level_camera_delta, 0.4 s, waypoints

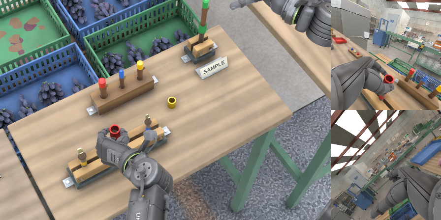R 148 787 743, -100 5 -4, -5 -1 100, 81, tips 13 -10 103, 18 89 104, 3 90 105, -11 90 102, -24 88 86. L -99 1093 574, 4 57 82, 100 0 -5, 11, tips 13 -22 105, 13 -54 105, 5 -38 53, -9 -36 47, -18 -35 42. Camera 1238, 2 87 50, 100 -2 0

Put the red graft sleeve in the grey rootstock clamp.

R500500500500500500500 L500513500500500500489t501486497i502513496m500500500r500500500l500500500
